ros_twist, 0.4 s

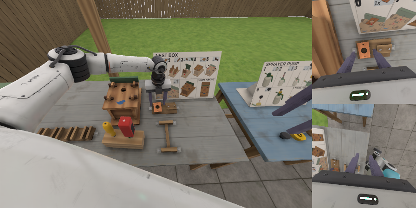R 369 -264 327, 0 0 -100, -95 -32 0, 40. L 536 133 59, 0 0 -100, 39 -92 0, 70. Base. Head 17 52. Camera 142 22 564, 59 18 -78, 29 -96 0

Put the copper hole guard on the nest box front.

right_twist: {linear: {x: 0.000, y: 0.000, z: 0.000}, angular: {x: 0.00, y: 0.00, z: 0.00}}
right_gripper: {position: 0.040}
left_twist: {linear: {x: 0.000, y: -0.001, z: -0.031}, angular: {x: 0.00, y: 0.00, z: 0.01}}
left_gripper: {position: 0.070}
cmd_vel: {linear: {x: 0.000, y: 0.000}, angular: {z: 0.000}}
head: {pan: 0.00, tilt: 0.00}
